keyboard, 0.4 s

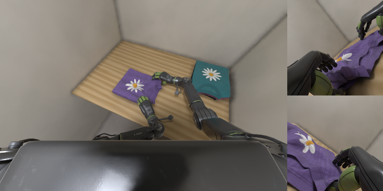R 97 610 483, -60 75 27, -68 -66 31, 42, tips 16 24 123, 21 79 125, 4 83 125, -13 84 122, -27 83 111. L 7 611 293, -27 75 61, 29 66 -69, 57, tips 16 -14 124, 21 -85 126, 4 -86 125, -12 -86 122, -27 -85 110. Base. Head 0 60. Camera 647, 0 87 50, 100 0 0

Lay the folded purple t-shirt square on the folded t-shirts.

R> a4 f3 w1 z9 thumb -1 -15 3 index 0 4 1 middle 0 -2 1 ring 0 -3 0 little 0 2 -1 L> a2 f3 w3 x8 thumb -1 6 1 index 0 4 0 middle 0 5 0 ring 0 5 0 little 0 5 1
